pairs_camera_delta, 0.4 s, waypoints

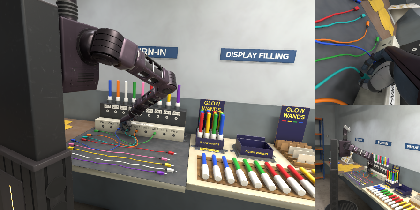R -193 156 1067, 0 90 43, -98 -9 19, 18, tips 12 23 104, 21 54 105, 2 54 105, -9 35 49, -18 34 44. Base. Camera 421, 5 -98 -20

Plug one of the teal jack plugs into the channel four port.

position x=+0 y=+0 z=-1 rotation rx=-0.2 ry=-0.3 rz=+0.1 grip=-5 thumb thumb_x=+0 thumb_y=+4 thumb_z=+0 index index_x=-1 index_y=-4 index_z=+0 middle middle_x=+3 middle_y=-4 middle_z=+0 ring ring_x=+0 ring_y=-1 ring_z=+7 little little_x=+0 little_y=-1 little_z=+6 | base forward=+0 left=+1 turn_left=+0.0
